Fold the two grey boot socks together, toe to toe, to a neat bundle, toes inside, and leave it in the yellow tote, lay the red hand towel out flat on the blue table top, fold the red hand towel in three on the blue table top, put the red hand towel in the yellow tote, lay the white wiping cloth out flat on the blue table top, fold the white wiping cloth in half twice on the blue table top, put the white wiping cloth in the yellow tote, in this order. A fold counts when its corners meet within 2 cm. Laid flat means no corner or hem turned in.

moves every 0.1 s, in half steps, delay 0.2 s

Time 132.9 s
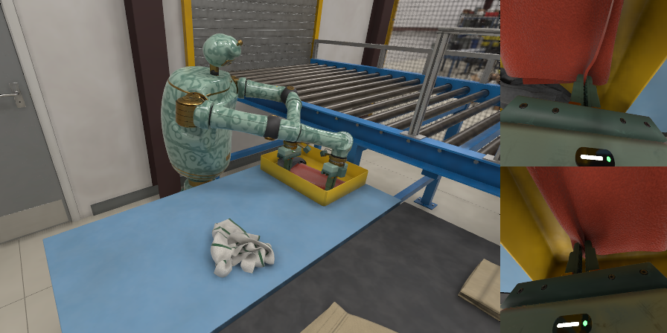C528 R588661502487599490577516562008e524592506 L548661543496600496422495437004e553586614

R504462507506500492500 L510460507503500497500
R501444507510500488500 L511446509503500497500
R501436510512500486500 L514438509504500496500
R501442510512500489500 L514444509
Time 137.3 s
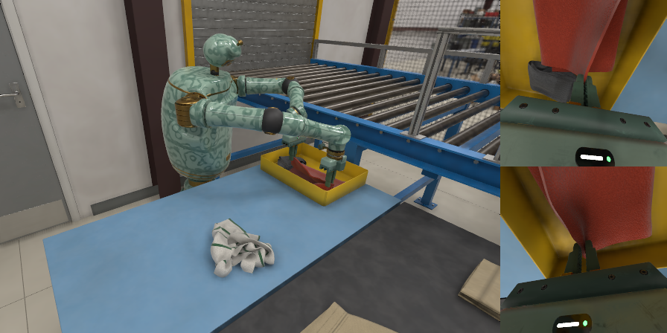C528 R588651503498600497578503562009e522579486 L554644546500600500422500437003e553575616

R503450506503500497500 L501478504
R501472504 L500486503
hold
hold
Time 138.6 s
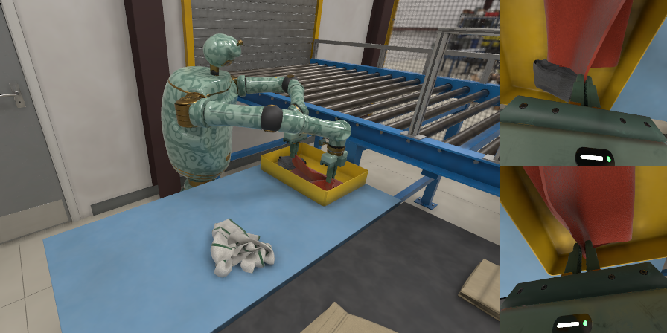C528 R589651504500600500578500562009e522576484 L555643547500600500422500437003e553573617

R493526493 L500508500
R493508495500498500516
R493498495
R493494495
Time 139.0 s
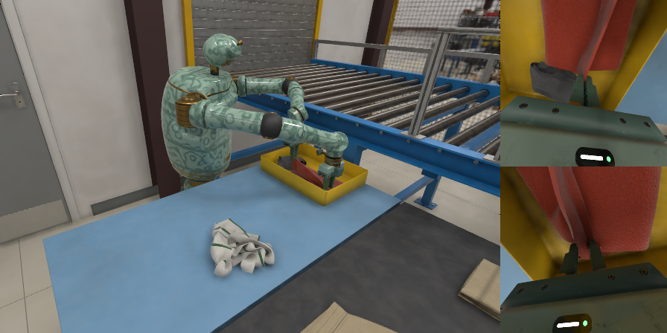C528 R587659502500600500578500562034e521582483 L555646547500600500422500437003e553575617

hold
hold
hold
hold
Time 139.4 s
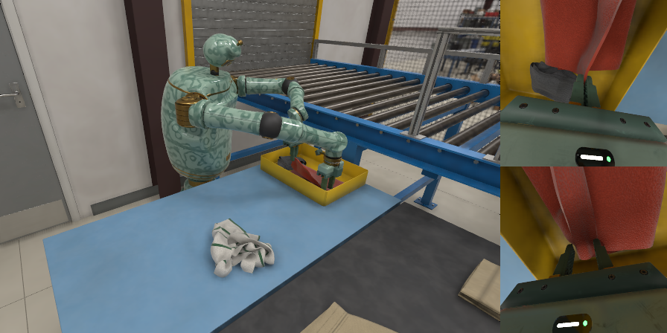C528 R586659502500600500578500563036e521581481 L555646547500600500422500437003e553575617

R497484500 L500492500
R497468500 L500482500
R494448500500502500500 L501468499500502500500
R492432497501504499503 L504456499500504500500
R485416492504508496500e479438465 L510440499499504501500
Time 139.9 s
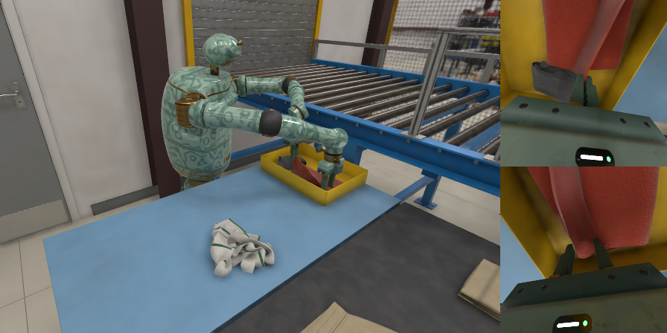C528 R586654502500600500578500563036e520579480 L555644546500600499422500438003e553574618

R474408486507514493500 L514424498496506501500
R460408480513522491500 L520410498490510501500
R450418473519528488500 L527400497487512501500
R440432465525536485500 L533392494484512501500
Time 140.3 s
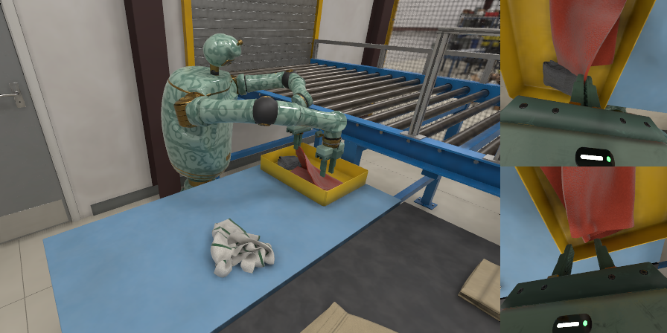C528 R582635500505600504583494556039e516566472 L558629546500600497419498441003e552567619

R431444461530542486500 L537388493480514499500
R425454460537546487500 L540386493477516499500
R424460465541546489500 L541386495476518498500
R422466469544542492500 L540386493475520496500
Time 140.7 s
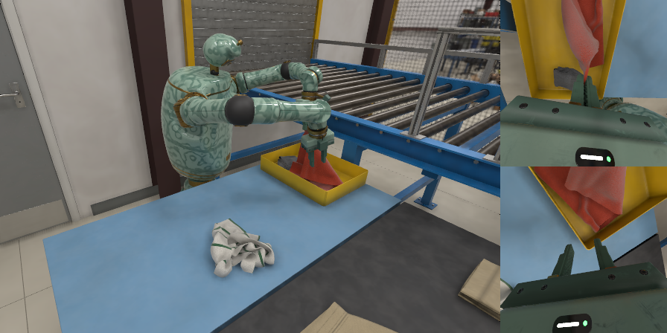C528 R569621492520596520593475527039e497560450 L567605545499599483413490451003e550557624

R420470476548538496500 L539386492475520496500
R418476486552536501500 L537384493472522493500
R417480495554532502500 L534386493469524490500
R415482502556528505500 L529390490467524487500
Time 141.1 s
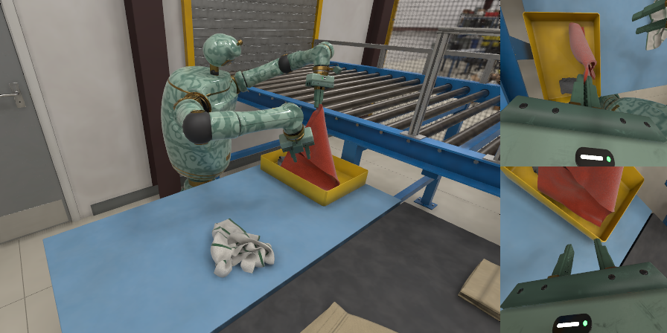C528 R551614485535583542593467487039e469568434 L576579543497593465407484467003e548549625

R415484508558526509500 L522396485464524487500
R423488511553520511500 L507422478461522487500
R436492510546514509500 L488452470461518487500
R452494509537510507500 L470484465465514489500
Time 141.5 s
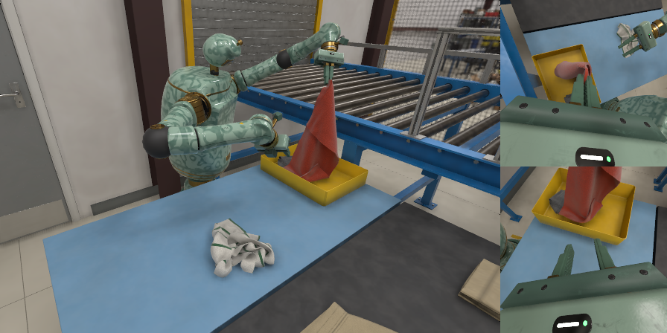C528 R533610486544562564588483456039e442577430 L582556540496581442401487489003e545544624

R466496507527506505500 L449510460469510493500
R481498504514502503500 L432536456479504498500
R493500501506500503500 L425552455487502501500
L431548461493502501500
